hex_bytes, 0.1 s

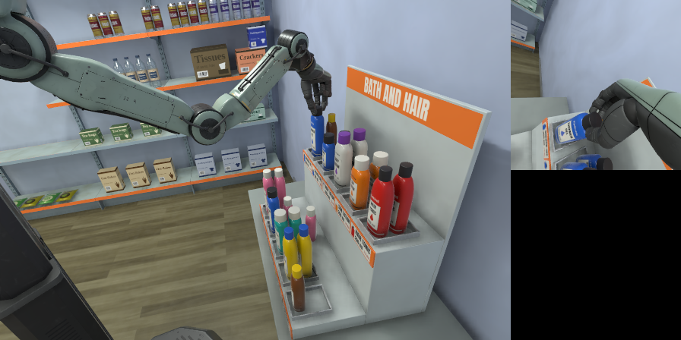R 185 315 939, 12 99 -7, 60 -2 80, 28, tips 19 32 148, 32 80 150, 8 79 150, -13 52 67. Base. Camera 748, -6 50 86, 99 12 0

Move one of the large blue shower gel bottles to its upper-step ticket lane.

800800800800800800E307F87D38137FE818806802814807800800800800800800
